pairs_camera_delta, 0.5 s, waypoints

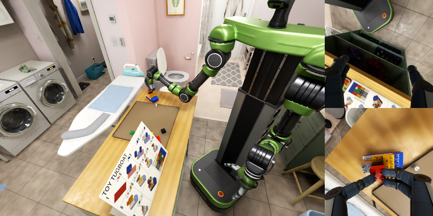R -114 -171 1414, 4 75 66, 60 51 -62, 14, tips 0 -16 130, 12 15 131, -12 16 131. L 345 363 738, -19 50 84, -4 85 -52, 126, tips 0 75 145, 12 -74 147, -12 -74 147. Base. Camera 880, -6 -76 -65

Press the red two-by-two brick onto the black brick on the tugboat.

R: position x=+0 y=+3 z=+2 grip=-14 thumb thumb_x=+0 thumb_y=+9 thumb_z=-5 index index_x=+0 index_y=-7 index_z=-3 middle middle_x=+0 middle_y=-7 middle_z=-3 | L: position x=+0 y=+0 z=+0 | base forward=+0 left=+0 turn_left=+0.0
